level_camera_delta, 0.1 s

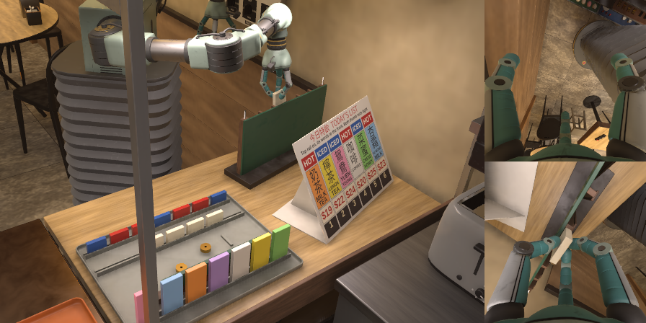R 147 718 1525, 9 99 -9, -70 13 70, 11, tips 0 -17 146, 10 7 145, -9 7 145. L -64 686 1901, 0 100 0, -9 0 -100, 142, tips 0 82 147, 71 -41 147, -71 -41 147. Base. Camera 974, 3 54 84, 100 -5 0

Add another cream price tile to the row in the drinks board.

R502506499499500502489t500505498i498498499m502497499 L500500500500500500500 B500500500
